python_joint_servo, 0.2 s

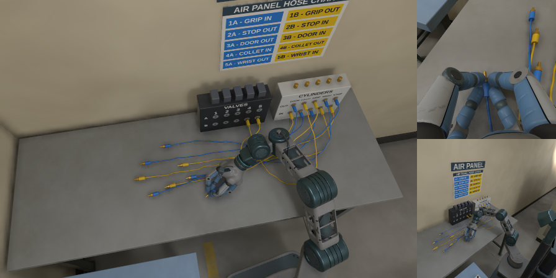R joints 42 -47 32 81 -76 42 103, 529 182 37, -16 71 -68, 80 -31 -52, 15, tips 0 -16 158, 16 0 157, 0 19 158, -18 0 158. Torso joints 380. Base. Camera 176 331 1226, 43 -16 -89, -33 -94 1
arm.servo_j([0.725, -0.813, 0.563, 1.419, -1.327, 0.730, 1.796])
arm.gripper.move(0.015)
arm.move_thumb(0.000, -0.016, 0.158)
arm.move_index(0.016, 0.000, 0.157)
arm.move_middle(0.000, 0.019, 0.158)
arm.move_ring(-0.018, 0.000, 0.158)
torso.move(0.380)
base.move(0.000, 0.000, 0.000)

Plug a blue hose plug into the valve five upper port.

arm.servo_j([0.753, -0.819, 0.506, 1.452, -1.299, 0.714, 1.834])
arm.gripper.move(0.000)
arm.move_thumb(0.000, -0.015, 0.158)
arm.move_index(0.016, 0.000, 0.158)
arm.move_middle(0.000, 0.003, 0.150)
arm.move_ring(-0.003, 0.000, 0.151)
